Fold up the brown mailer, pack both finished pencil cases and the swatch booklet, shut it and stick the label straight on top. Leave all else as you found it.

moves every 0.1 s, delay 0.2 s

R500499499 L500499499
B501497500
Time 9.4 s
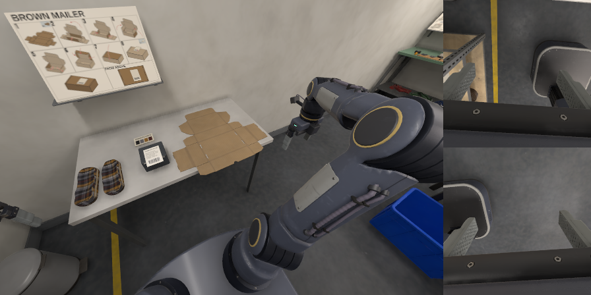C547 R577616361500600500589500545110e562537287 L362614275500600500589500546110e415538220

B502489500
B505478501
B507467501
B510456502
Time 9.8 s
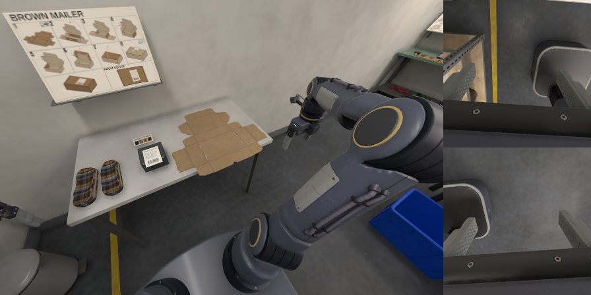C547 R577615361500600500589500545110e563537288 L362614276500600500589500546110e416538221

B512447502
R502501500 B513441502
L501500500 B514436502
B514434503
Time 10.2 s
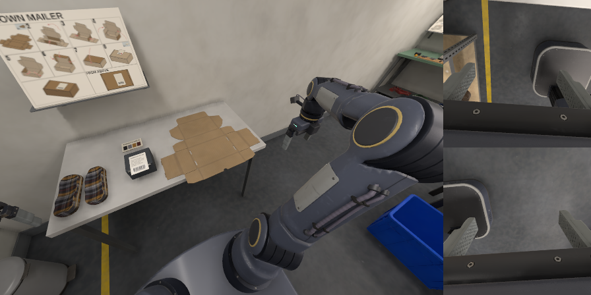C547 R577616361500600500589500545110e563537287 L362614275500600500589500546110e416538221

B515432503
B515434502
B515435502
B513441502
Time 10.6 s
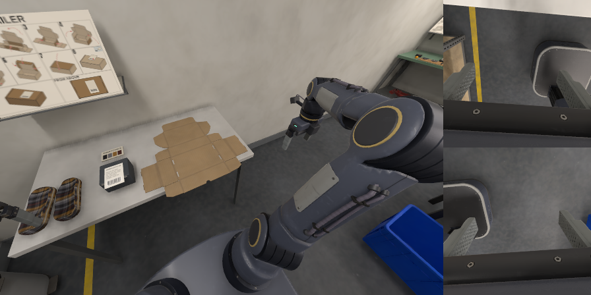C547 R577616361500600500589500545110e562537287 L362614275500600500589500546110e415538221

B511447502
B509457502
B508465502
B505477501
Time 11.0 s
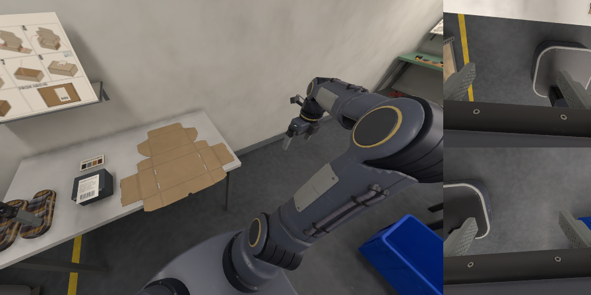C548 R577616361500600500589500545110e562537287 L362614275500600500589500546110e415538220

B503488500
hold
hold
hold
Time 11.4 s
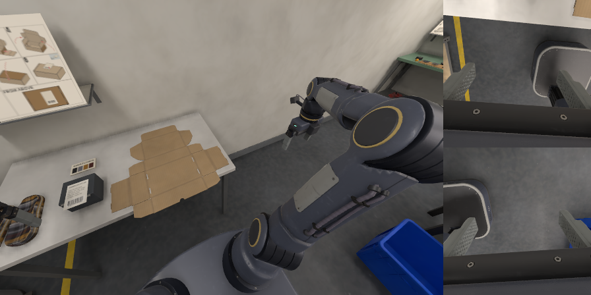C548 R577616361500600500589500545110e562537287 L362614275500600500589500546110e415538220

hold
R486500493500500500492 L505500516
R469501487500500501481 L510502533500500499500
R455502482 L513504547
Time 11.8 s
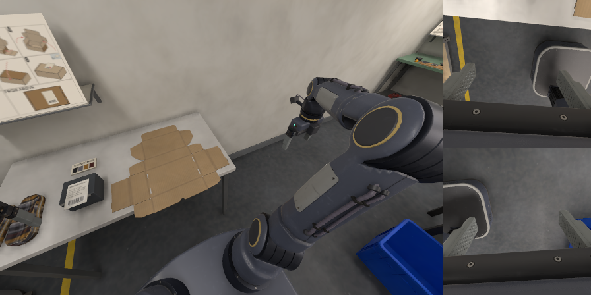C547 R577616361500600500589500545110e562537287 L362614276500600500589500546110e415538221

R451505480501500502468 L514506552501500499500
R450508479501500503500 L515509553502500499500
R448511480501500503470 L516511553
R448514480502500504500 L515514553501500499500
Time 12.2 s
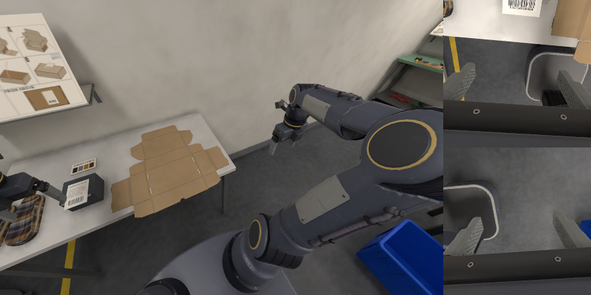C547 R556618353498600501589502545080e561535278 L368617298502600501589498546110e408541233

R449517481503500505483 L515518552501500498500
R452521482503500506500 L515522549
R452525483503500506480 L514526547
R454529485504500507500 L513531545501501499500
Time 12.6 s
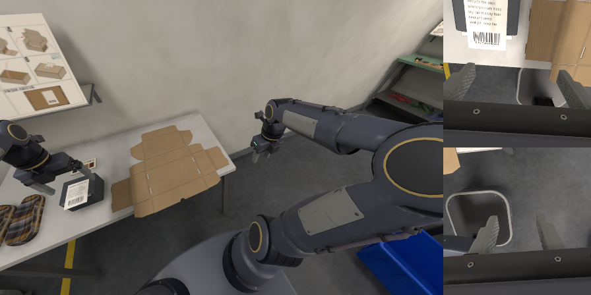C547 R535626345492600504589505545048e562536274 L374624320504600501589496546110e402547249

R457533487505500508476 L512535542
R461539490506500510500 L510541536
R467543493507500510484 L509545529501500500500
R475543497507500510500 L506546519
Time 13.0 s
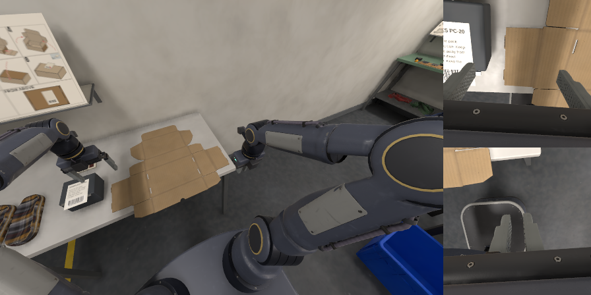C548 R517640340482598511588511546010e563536281 L379639338505600502589495545110e400557266

R482543500507500510500 L503545510
R489541503507500510500 L500539503
R493539503507500509500 L500533500501500500500
R495535502506500508500 L501524499
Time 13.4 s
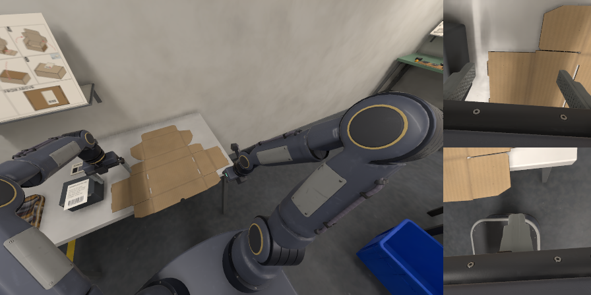C548 R508658339469593520586519547000e561539298 L380657343505600502589494545110e398565274

R496529501505500506500e469511541 L500516499
R500517501503500503500e477507525 L500507499
L500502498
hold
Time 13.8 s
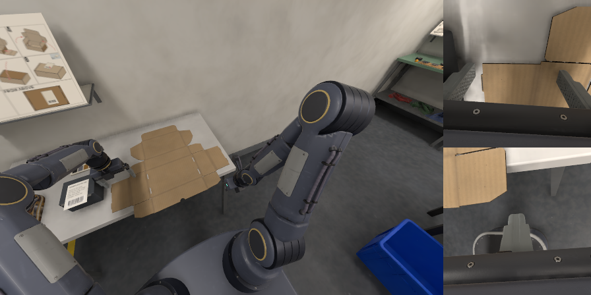C548 R506670340461588525584524548000e551543314 L381665343505600502589494545110e396568276

L500499499
hold
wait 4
L505499501
L510499504
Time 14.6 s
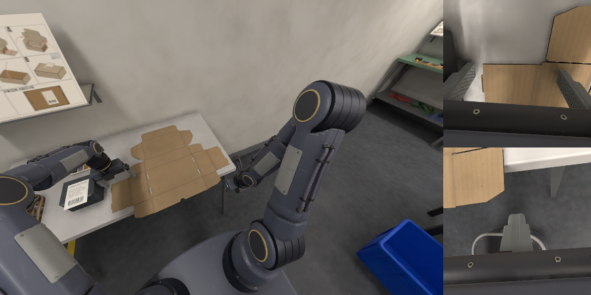C548 R507670340461588526584523548000e551543314 L380665343505600503589494545110e396568276

L516499507
L520499509
L523499510
L525500511
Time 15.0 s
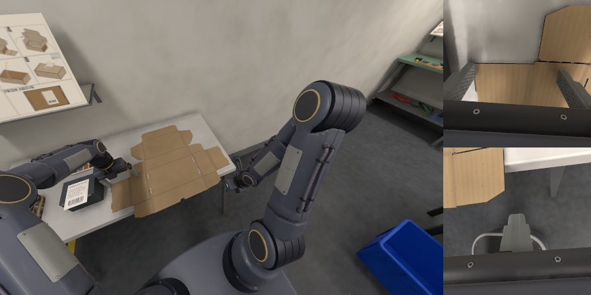C548 R507670340461588526584523548000e551543314 L385665345505600503589494545110e399568278

L526500512
L526500512
L526500512
L525499511
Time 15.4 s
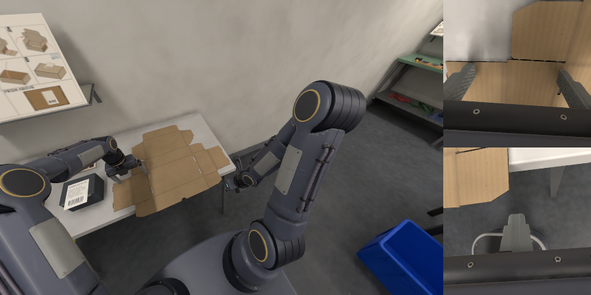C548 R507670340461588526584523548000e551543314 L395665350505600502589495545110e403568282

L525499511
L521498510
L512492506
L507486502
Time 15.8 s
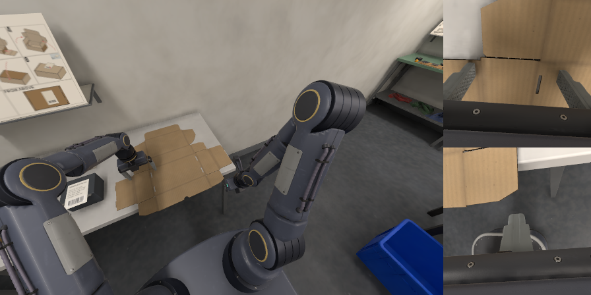C548 R507670340461588526584523548000e551543314 L405665355505600502589495545110e408568286

L512485502502500501500e504493496
L525488505503500502500
L538492508504500503500
L547494511505500504500
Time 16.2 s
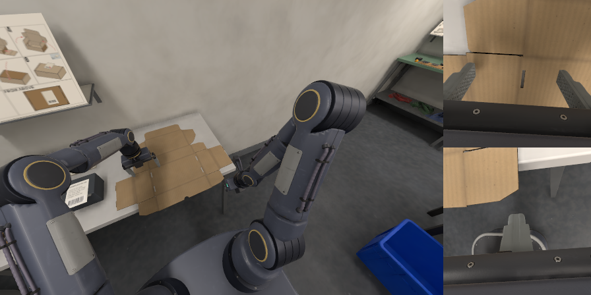C548 R507670340461588526584523548000e551543314 L409661357505600503589494545110e410566285

L548497510505500504500
L547498509504500504500
L542499508504499504500
L540501508504500503500
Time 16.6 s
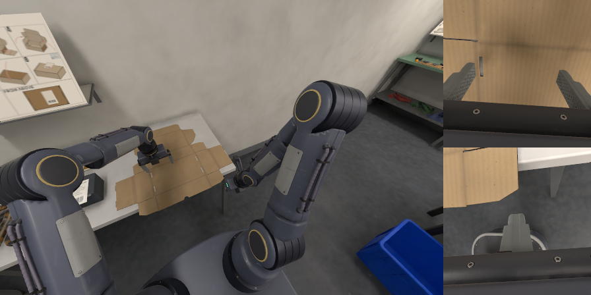C548 R507669340461588526584523548000e551543314 L429658362499599510589496545110e422562288

L538503507504500503500
L538503507504500503500
L533505505504500503500
L526507504503500503500
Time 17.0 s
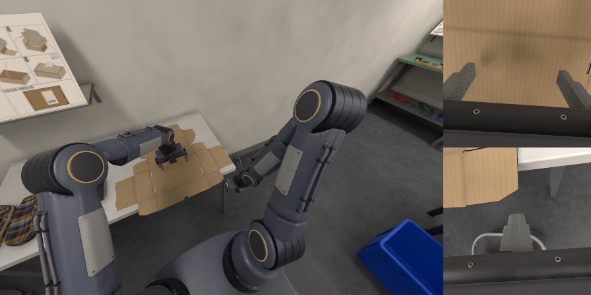C548 R507669340461588526584523548000e551543314 L446659366494599515589499545110e434561291

L516510502
L506510500
L500511499
L499511499
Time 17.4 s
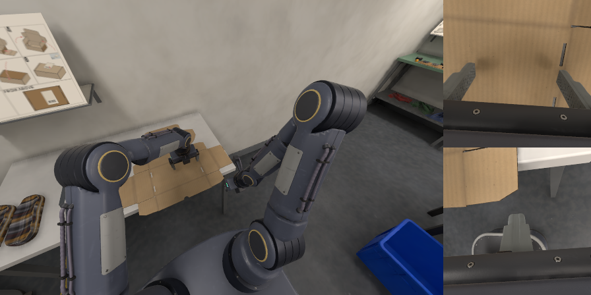C548 R506670340461588526584524548000e551543314 L455663367490598518589500545110e441563294

L499508499
hold
L499505498
hold
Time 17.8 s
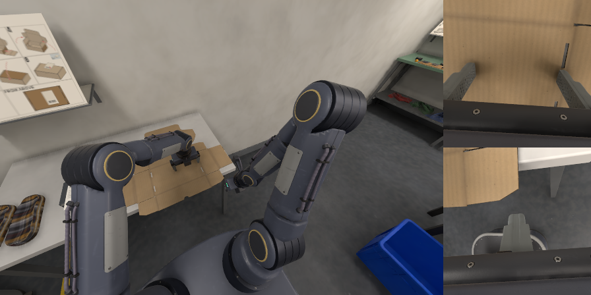C547 R506670340461588526584523548000e551543314 L455665368491598519589500545110e441564295

L498504498
R503501502 L497496497
R507502504 L492488496
L480480493499500499500
R502499500 L466478489497500497500
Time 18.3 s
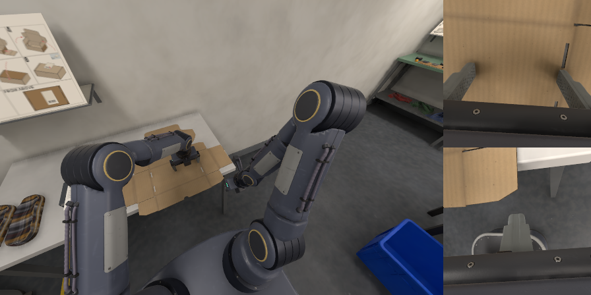C548 R507670341461588526584524548000e552544314 L454664367491598518589500545110e440563293

L453484486496500496500
L448491484495500496500
L445495483496500496500e460500487
L444497482496500496500e461501486
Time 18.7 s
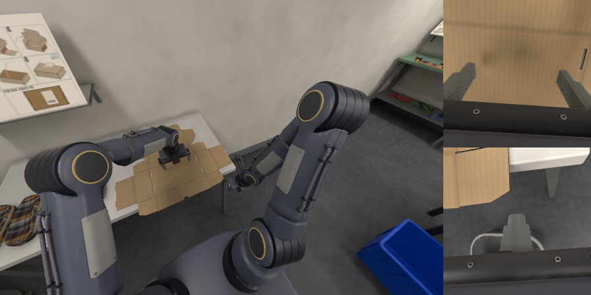C548 R509670342461588526584523548000e553544314 L440657363495599514589498545110e427559288

L444498482497500497500e465502485
L446498482497500498500
L446499481497500498500
L445500481497500497500
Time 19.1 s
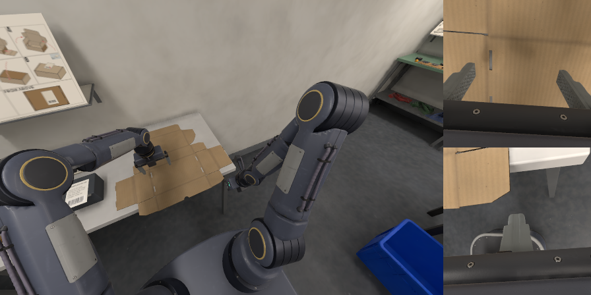C548 R509670342461588526584523548000e553544314 L417656356500600509589496545110e413560281

L450501484498500497500
L455503486497500498500
L464509489497500498500
L470515491
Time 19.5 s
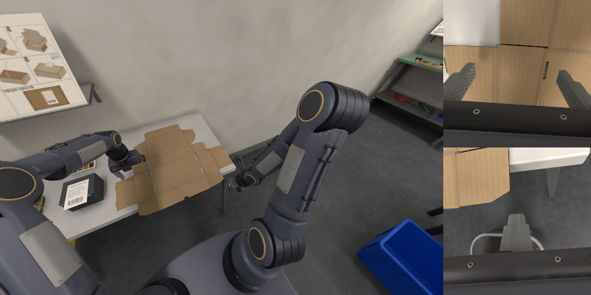C548 R509670342461588526584523548000e554544315 L395657349504600506589494545110e403562276

L482516493499500499500
L494514497
L501511500
L503508501
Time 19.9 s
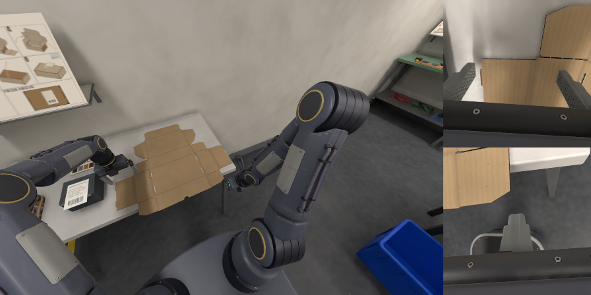C548 R509670342461588526584523548000e554544314 L385662345506600503589494545110e398567277

L507505503
L512502505
L520500509
L526500511
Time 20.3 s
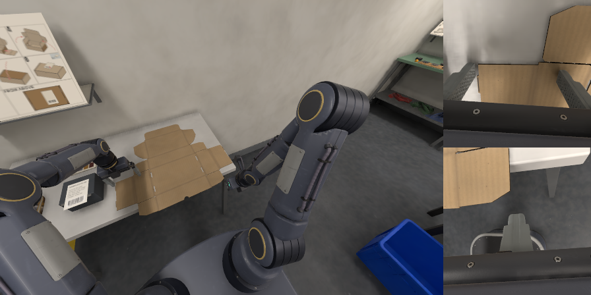C548 R509670342461588526584523548000e553544315 L386666346505600503589494545110e399568279

L528500513
L528500513
L528500513
L528500513
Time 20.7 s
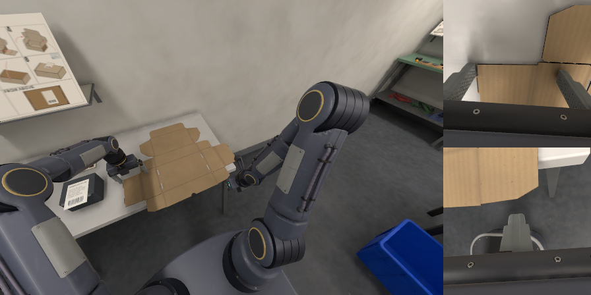C548 R509670342461588526584523548000e553544315 L396666351505600502589495545110e404568283

L526500512
L524498511
L515492506
L507485502
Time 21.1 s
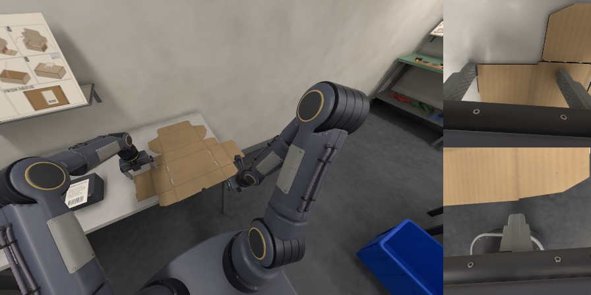C548 R509670342461588526584523548000e553544315 L405666356505600502589495545110e408569286

L512484502502500501500
L524488505503500502500
L538492508504500503500
L545495511504500504500
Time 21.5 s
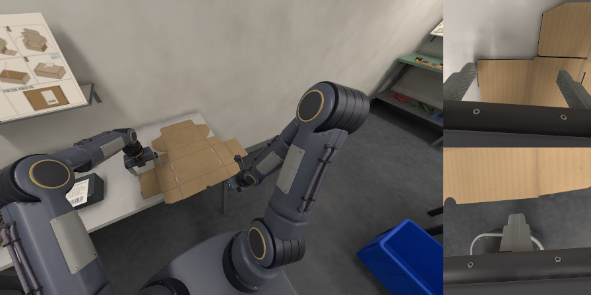C548 R509670342461588526584523548000e553544314 L413661359504600504589494545110e413565287

L548496511505500504500e527495508
L547498510505500504500e527496508
L544500508505500504500
L541501507504499504500
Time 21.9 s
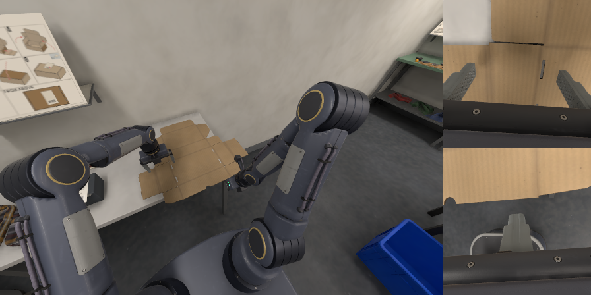C548 R509670342461588526584523548000e553544314 L430659363499599510589496545110e424563289

L538502507504499503500
L538503507504500503500
L532505505503500503500
L527507504503500503500
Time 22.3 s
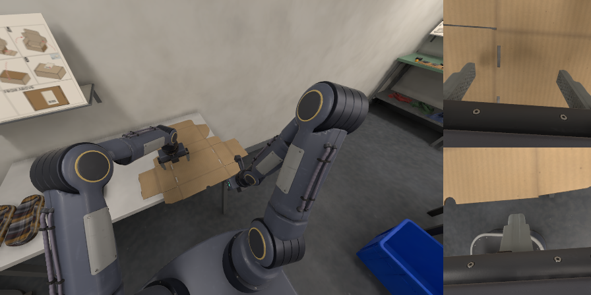C548 R509670342461588526584524548000e553544315 L448660367494599516589498545110e436562292

L516509502
L506511500
L499512499
L499512499
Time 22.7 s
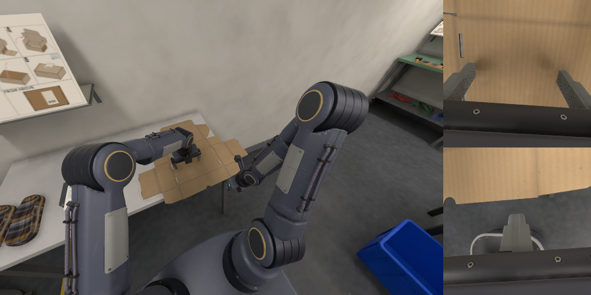C548 R508670342461588526584524548000e553544315 L457663369490598519589500545110e442564295

L499508499
hold
hold
R499499506 L499510499
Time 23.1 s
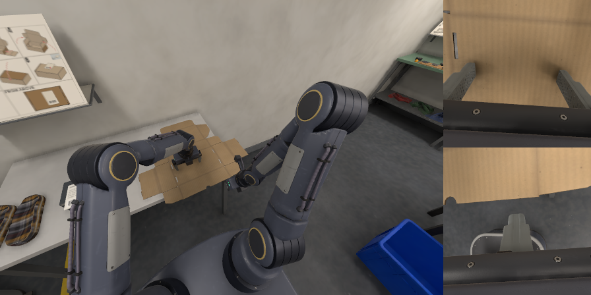C547 R508670342461588526584523548000e553544315 L457666369491598519589500545110e442565296

R498499512501499500500 L499511499
R497499515500498500500 L499512499
R496498513
R497493509
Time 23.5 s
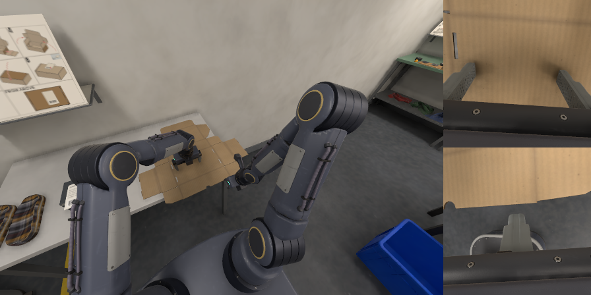C547 R508670345460588526584523549000e555546317 L457666369491598519589500545110e442565296

R497488506
R495483508
R494479512
R492476516498499499500 L500512497
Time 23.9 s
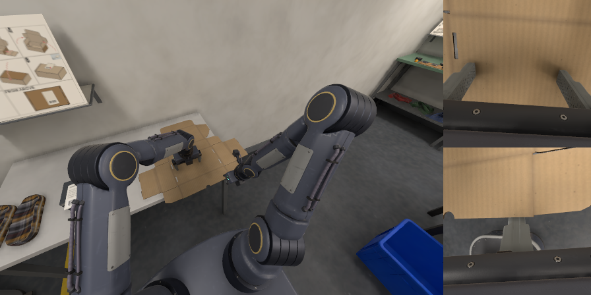C547 R507667349461589524584523550000e562546314 L457665370491598519589500546110e442565296

R489473518494499498500
R486472521490498497500
R485475523488498496500
R484482525488498496500
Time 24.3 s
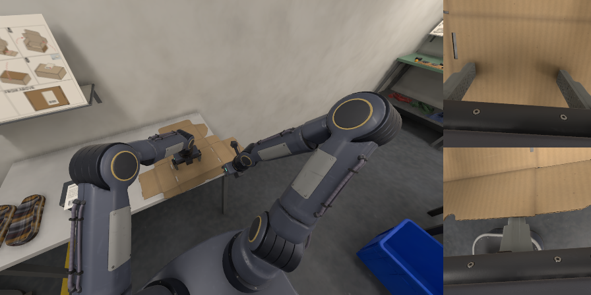C547 R505658354463591518584524549000e571549312 L456665370490597520588500547110e442565296

R483488527489498497500
R484496527491498497500
R486504525494499497500
R488508520496499498500
